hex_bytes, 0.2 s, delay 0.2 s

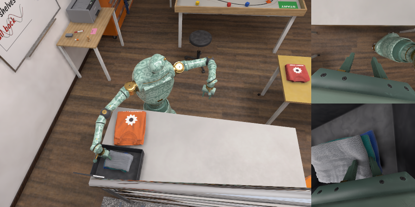R -567 1692 516, 21 97 -15, -96 24 17, 36. L 334 1590 1045, -12 99 -11, -91 -6 41, 51. Base. Camera 1766, -8 85 53, 100 9 0

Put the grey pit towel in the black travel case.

80F8407C27237F77FFAD78008008008008008008A7800800800
